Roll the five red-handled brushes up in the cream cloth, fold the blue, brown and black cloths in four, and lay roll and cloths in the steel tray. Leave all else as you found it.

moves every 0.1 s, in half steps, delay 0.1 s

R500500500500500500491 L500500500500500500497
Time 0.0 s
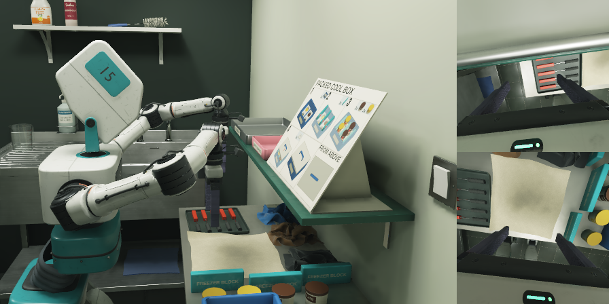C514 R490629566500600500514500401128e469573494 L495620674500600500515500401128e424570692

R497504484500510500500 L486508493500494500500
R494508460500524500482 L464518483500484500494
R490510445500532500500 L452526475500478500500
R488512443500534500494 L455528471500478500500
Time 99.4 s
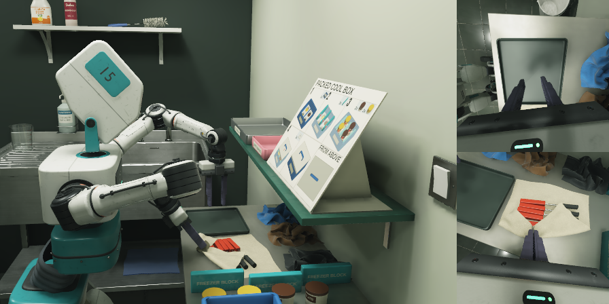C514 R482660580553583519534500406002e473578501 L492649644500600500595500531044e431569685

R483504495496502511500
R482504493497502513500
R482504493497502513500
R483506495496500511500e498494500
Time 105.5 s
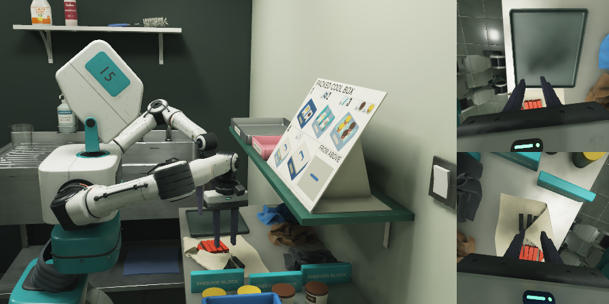C514 R500650560500600500405500469042e470576492 L484649623500600500595500531041e435564678

hold
R500500500500500500500
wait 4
R498510511
R494520522500500500497
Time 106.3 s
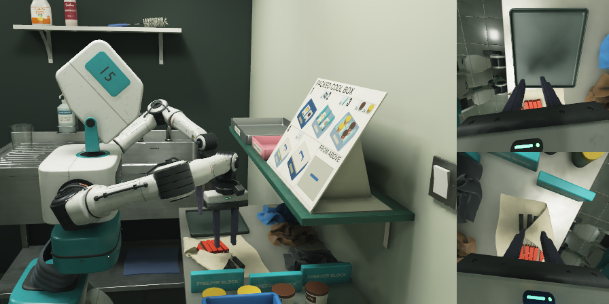C514 R500650560500600500405500469042e470576492 L484649623500600500595500531041e435564678

R492526530
R490528531
R491528526
R494526520
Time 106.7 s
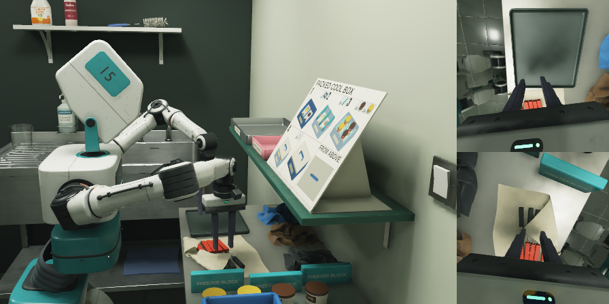C514 R498656566500600500405500469039e472578496 L484649624500600500595500531041e435564678

R498522511
R501520504
R500518502500500500497
R498518502500500500497
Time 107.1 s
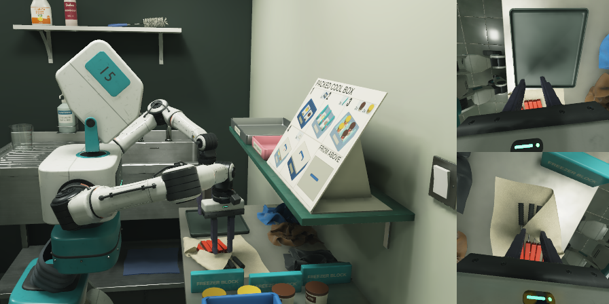C514 R498660569500600500405500469039e473580499 L484649623500600500595500531041e435564678

R498516502
R500512500
R500508500
R500506500
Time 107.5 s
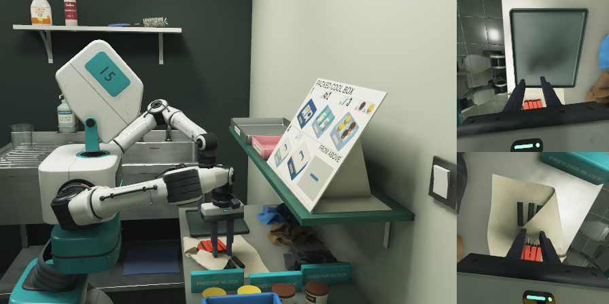C514 R498663569500600500405500469036e474581499 L484649623500600500595500531041e435564678

hold
R500504500500500500496
hold
hold
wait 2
